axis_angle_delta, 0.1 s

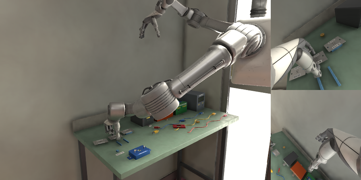R 619 11 563, 0 0 -100, 100 0 0, 104, tips 9 -10 133, 25 112 135, 7 113 135, -11 113 131. L 658 322 8, -4 -11 -99, -92 39 -1, 27, tips 15 -20 122, 17 -81 123, 7 -47 80, -11 -43 71. Camera -36 1087 522, 57 -79 -23, -82 -58 -2

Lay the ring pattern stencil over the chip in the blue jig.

right position: 0.0 0.0 0.0; rotation: 0.84 -0.51 0.18 0.1
left position: 0.0 0.0 0.0; gripper: 2.3; thumb: 0.1 -0.3 0.0; index: 0.1 0.5 0.0; middle: 0.0 0.0 0.0; ring: 0.0 0.0 0.0
